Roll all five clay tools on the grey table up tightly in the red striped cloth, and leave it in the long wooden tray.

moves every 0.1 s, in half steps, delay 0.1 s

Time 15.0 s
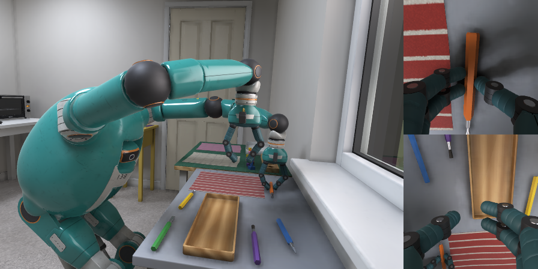C508 R533542426500600500402500520024t500479646i512520647m488520647e474495381 L572579480500600500597500476009t500513645i512486646m488487646e517510530

L495456503
L472452512
L444460522
L422476532500498500500
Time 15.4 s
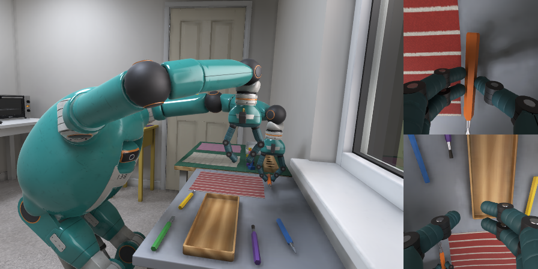C508 R533542426500600500402500520024t500479646i512520647m488520647e474495381 L566570482500600500597500476009t500513645i512487646m488487646e517502539

L411494537e488452589
L403502539500498500500
L394502542
L390502543500498502500
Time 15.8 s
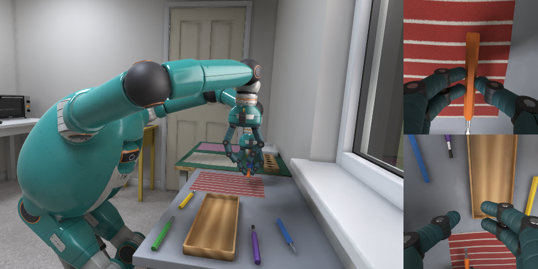C508 R533542426500600500402500520024t500479646i512520647m488520647e474496381 L545570490501600500598499478009t500513645i512487646m488487646e514493557

L392502544502496502500
L400510541e480480551
L416520533e484486538
L444534522500500502500
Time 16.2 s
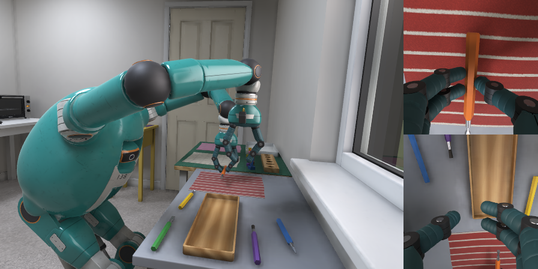C508 R533541426500600500402500520024t500479646i512520647m488520647e474495381 L526571498500600500598500480009t500513645i512487646m488487646e510489567

L478544509
L496542501
L500532500
L500518500
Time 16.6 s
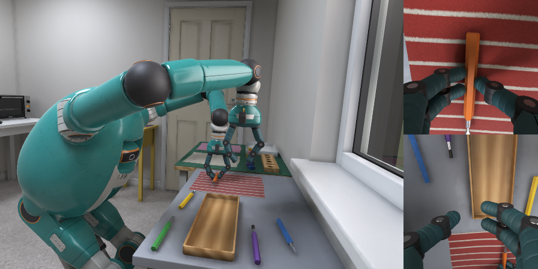C508 R533542426500600500402500520024t500479646i512520647m488520647e474495381 L521580500500600500598500480009t500513645i512487646m488487646e511492569

L500508500
hold
hold
R514514486500498500500 L500502500t500494498i500505499m500505499
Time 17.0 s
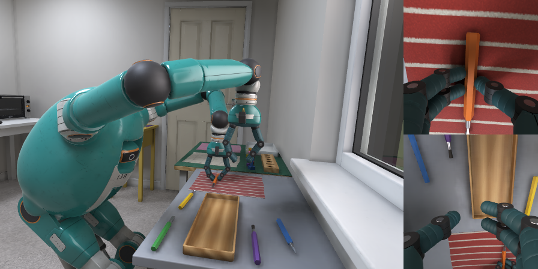C508 R532542426500600500402500520024t500479646i512520647m488520647e474495381 L521580500500600500598500480009t500513645i512487646m488487646e511493569

R529528470500496500500 L500500500t500498499i500501499m500501499
R546542455500492498500 Lt500505500i500496500m500496500
R558552442498490498500 L502496500t500508500i500493500m500493500
R563560433498490498500 L500476500t500508501
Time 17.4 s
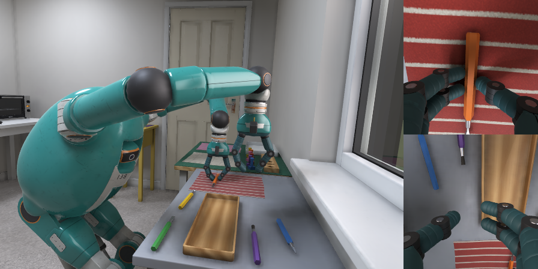C508 R540548419501600500401501515024t500479646i512520647m488520647e475499381 L521580500499600500598500480014t500516645i512485646m488485646e511493569

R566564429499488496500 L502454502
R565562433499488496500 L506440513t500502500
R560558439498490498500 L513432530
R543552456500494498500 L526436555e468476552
